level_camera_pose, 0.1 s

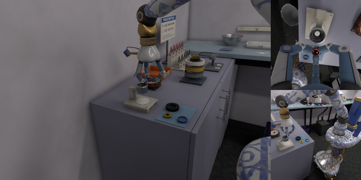R 41 291 711, 1 100 -1, 78 0 62, 17, tips 0 -17 131, 14 9 130, -14 8 131. Base. Camera 410, -2 42 91, 100 5 0
R510573428501600499578500562017t500500500i500500500m500500500 B500500500

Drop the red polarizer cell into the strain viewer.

R509573428500600499578500562003t500513492i482489486m518490486
